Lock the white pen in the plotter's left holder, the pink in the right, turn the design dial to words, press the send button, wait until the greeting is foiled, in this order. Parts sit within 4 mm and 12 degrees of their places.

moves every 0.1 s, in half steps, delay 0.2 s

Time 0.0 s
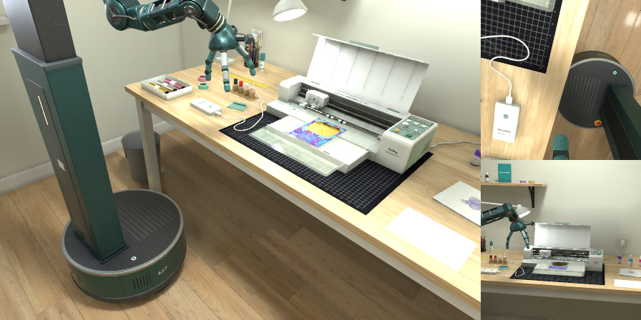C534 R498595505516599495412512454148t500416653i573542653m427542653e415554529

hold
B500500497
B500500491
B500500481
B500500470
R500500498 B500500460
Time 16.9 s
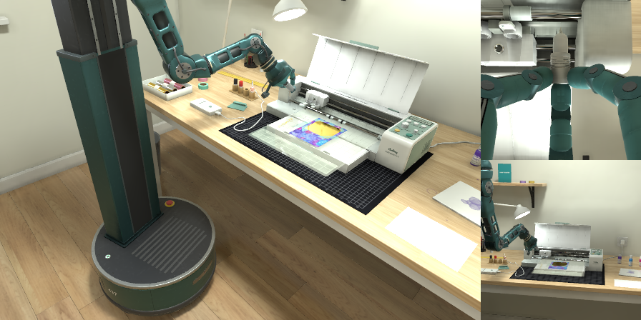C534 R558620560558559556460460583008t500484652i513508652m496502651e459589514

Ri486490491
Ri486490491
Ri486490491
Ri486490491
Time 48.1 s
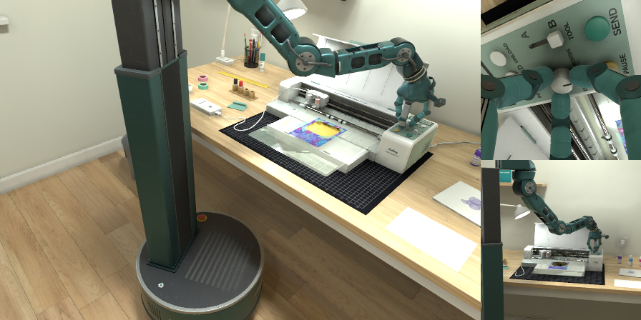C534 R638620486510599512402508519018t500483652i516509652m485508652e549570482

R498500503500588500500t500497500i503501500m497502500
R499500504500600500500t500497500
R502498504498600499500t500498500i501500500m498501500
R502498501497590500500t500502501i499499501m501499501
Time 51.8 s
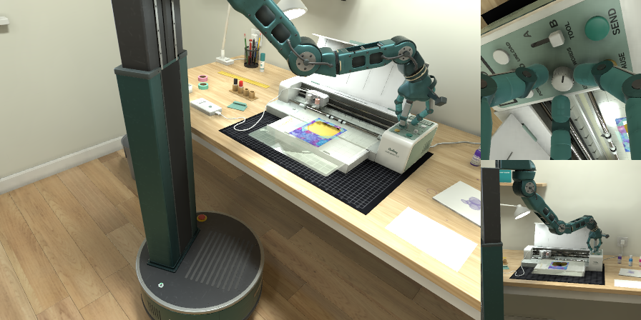C534 R638618486510599512402508518025t500480652i518511652m482510653e549569482

R498484479501528488500t500504500i496498500m503498500
R496496470500538486500t500504500i496498500m504498500
R496502468500544483500t500504500i496498500m504498500
R498502469500544483500t500504500i496498500m504498500
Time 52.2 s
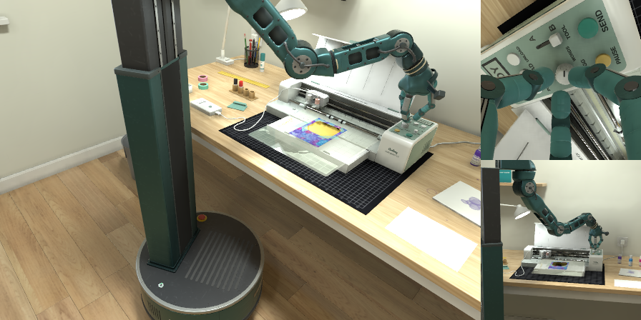C534 R638613483518598510407514533014t500485652i514508652m487508652e547571482

R496502470500542483500t500504500i496498500m504498500
R498504472500540483500t500504500i496498500m504498500
R498512479499530487500t500504500i496498500m504498500
R498522489497518493500t500504500i496498500m504498500
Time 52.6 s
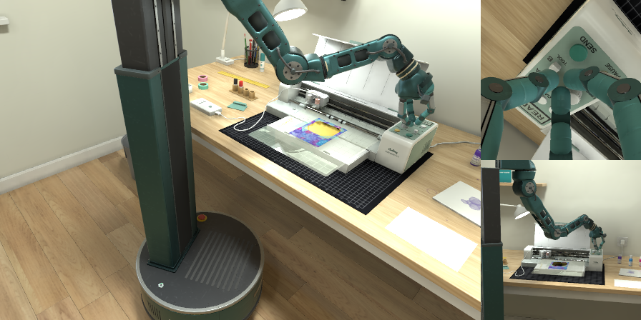C534 R637613475533594502424525560005t500490652i510506652m491505652e541576483

R501526496500508497500t500504500i495497500m504498500
R501526498t500503498i495497497m505497497
R498524499t500505497i494496496m507496496
R498518499i494496496
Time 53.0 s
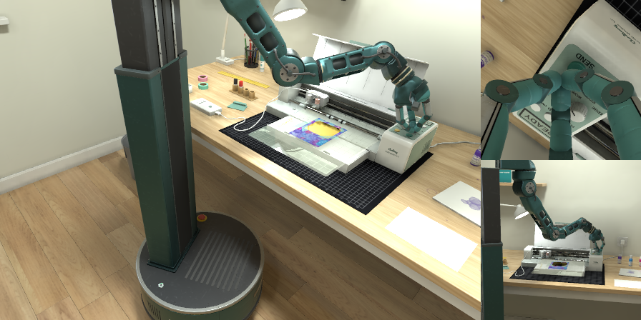C534 R637618473538593498433529569000t500492653i507504654m493504654e539578483

R500512500t500505498
hold
hold
hold
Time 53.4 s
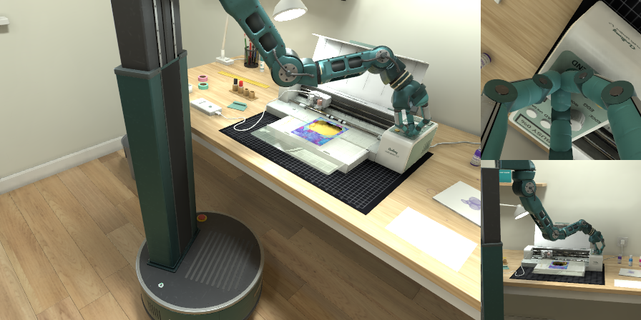C534 R637620473538592498433529568000t500492653i506504652m493504653e538578483

Ri495497498
hold
Rm506497497
hold
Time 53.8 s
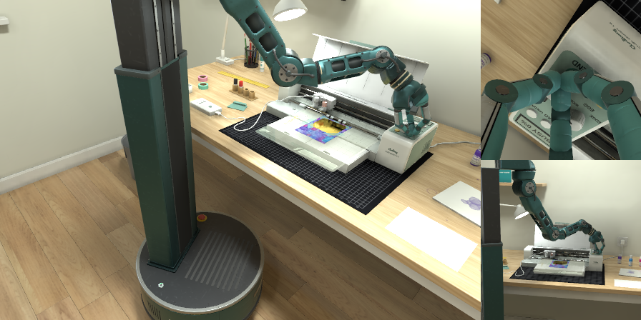C534 R637620473538592498433529568000t500492653i506504652m493504653e538578483

Rt500504498i496498498
R500504500
R500490500
R496474499502504501500t500503498i497498498m504497497
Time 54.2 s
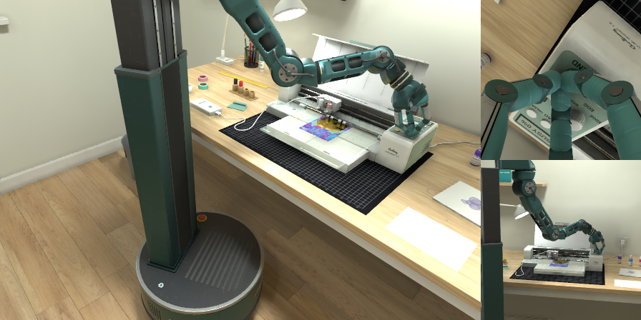C534 R637620473538592498433529568000t500492653i506504652m493504653e538578483

R484460498503514500500t500492500i506503500m495503500
R469452495507528497500t500477501i522512501m478512501
R451452490511542495500t500468500i526515500m475514500
R442454488513552495500t500476500i526515500m474515500
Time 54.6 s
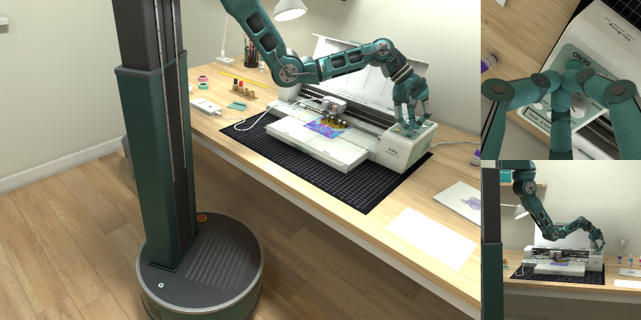C534 R635614473538592497438528574005t500488652i509505652m491505653e538578484

R440458487515556496500t500485499m484509499
R446462489515552496500
R460470491510540497500
R472480495506526499500
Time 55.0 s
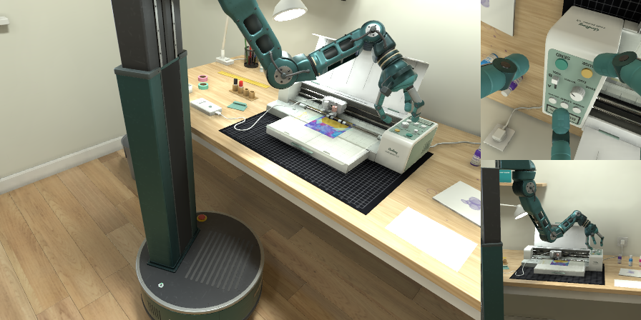C534 R623604470540591492471521593067t500458653i537521653m464521653e535580485

R485490497504514501500i499500500
hold
hold
hold
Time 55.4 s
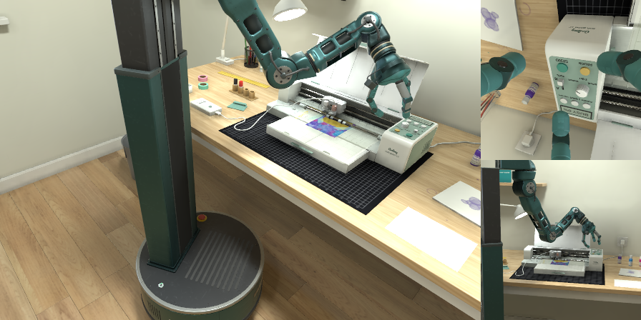C534 R618601469539591489487517598071t500456652i538522653m462522653e534581486

hold
hold
hold
hold
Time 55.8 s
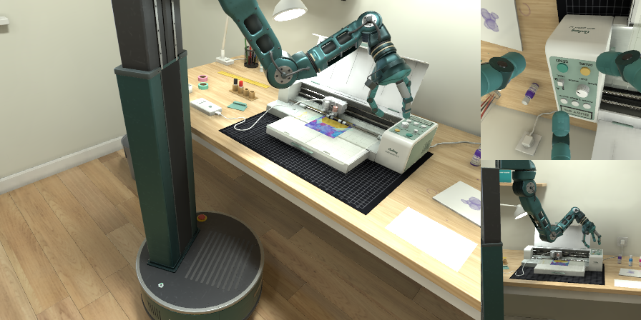C534 R618601469539591489487517598070t500456652i538522653m462522653e535580486

hold
hold
hold
hold
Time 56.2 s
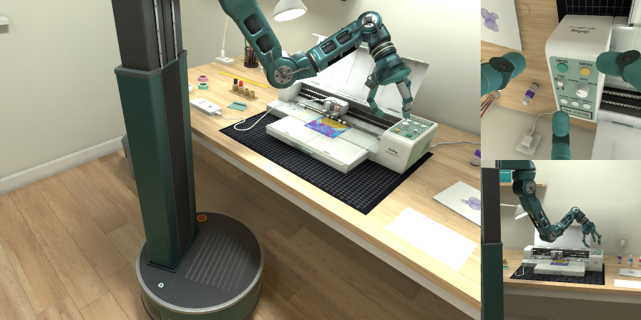C534 R618601469539591489487517598070t500456652i538522653m462522653e535580486

hold
hold
hold
hold
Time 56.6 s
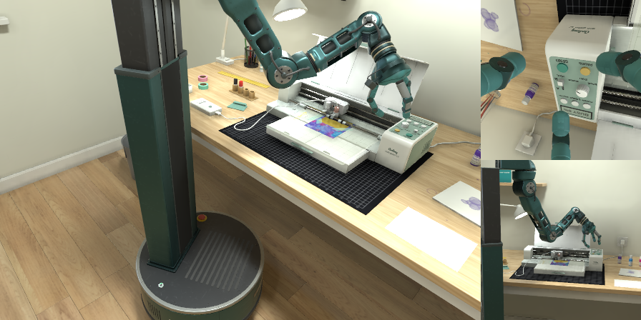C534 R618601469539591489487517598070t500456652i538522653m462522653e535580486

hold
hold
hold
hold
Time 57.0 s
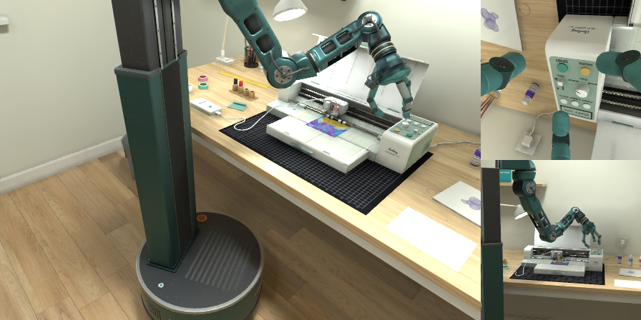C534 R618601469539591489487517598070t500456652i538522653m462522653e535580486

hold
hold
hold
hold
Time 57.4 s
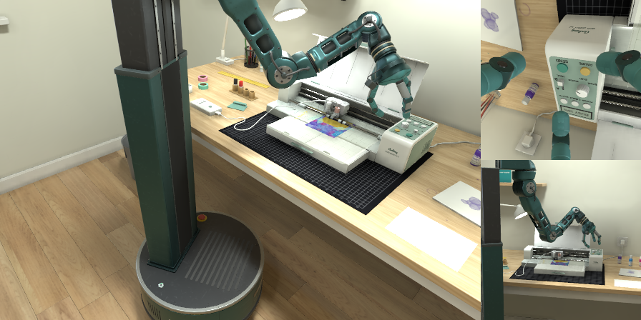C534 R618601469539591489487517598070t500456652i538522653m462522653e535580486

hold
hold
hold
hold
